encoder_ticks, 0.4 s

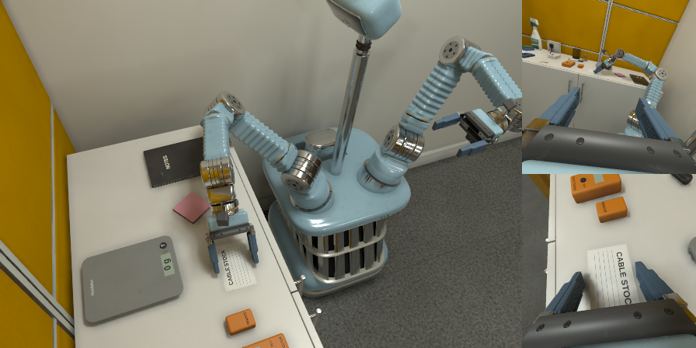R joints -40 -34 -49 100 142 -57 -12, 390 -537 18, 67 -4 -74, -7 -100 0, 86. L joints -30 -19 -22 117 60 76 89, 312 87 165, 0 -100 -7, -100 0 5, 94. Torso joints 238. Camera 849 -644 872, -62 23 -75, 34 94 1
1594,1661,1490,3184,3665,1398,1916,86,1702,1830,1801,3377,2733,2918,3060,94,238

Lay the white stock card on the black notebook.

1594,1662,1489,3184,3666,1398,1916,75,1701,1830,1801,3377,2733,2918,3060,94,238
